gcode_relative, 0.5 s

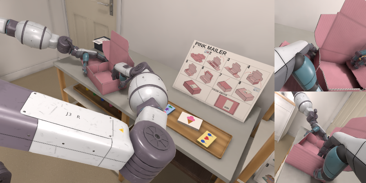R 754 -65 57, 11 41 -91, 25 87 42, 37, tips 21 23 153, 30 80 154, 6 81 154. L 784 134 34, -14 -81 -57, -99 17 0, 119, tips 20 24 144, 30 -145 144, 6 -136 150. Base. Camera 135 -665 641, 64 47 -60, 64 -76 9

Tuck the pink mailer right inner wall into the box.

T1 G91 G1 X1.6 Y3.4 Z-14.5 A-17.2 B5.0 C-0.7 S19.2
T1 M100 (thumb) -0.1 3.0 0.6
T1 M100 (index) 0.0 -4.0 0.4
T1 M100 (middle) 0.0 -1.9 0.0
